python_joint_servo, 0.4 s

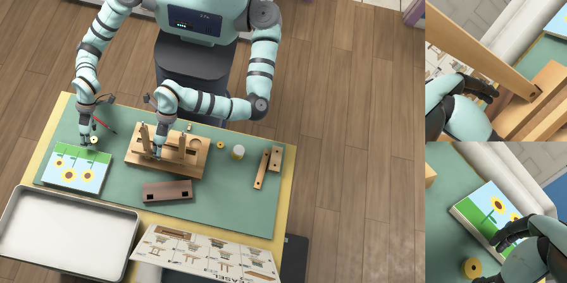R joints 29 32 -5 113 61 -112 60, 523 -269 63, 0 0 -100, 100 0 0, 45, tips 12 11 104, 20 68 105, 6 68 105. L joints 77 24 -54 98 79 -125 115, 530 -10 142, -1 4 -100, -100 0 1, 74, tips 12 4 105, 20 -83 106, 6 -83 105. Torso joints 229. Base. Camera 999 161 1312, -41 -1 -91, -21 97 9
right.servo_j([0.509, 0.561, -0.088, 1.972, 1.066, -1.957, 1.048])
right.gripper.move(0.045)
right.move_thumb(0.012, 0.011, 0.104)
right.move_index(0.020, 0.068, 0.105)
right.move_middle(0.006, 0.068, 0.105)
left.servo_j([1.338, 0.422, -0.944, 1.702, 1.383, -2.178, 2.013])
left.gripper.move(0.074)
left.move_thumb(0.012, 0.004, 0.105)
left.move_index(0.020, -0.083, 0.106)
left.move_middle(0.006, -0.083, 0.105)
torso.move(0.229)
base.move(0.000, 0.000, 0.000)

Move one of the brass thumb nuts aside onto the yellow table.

right.servo_j([0.489, 0.556, -0.097, 1.960, 1.033, -1.910, 1.022])
right.move_thumb(0.013, 0.010, 0.104)
left.gripper.move(0.075)
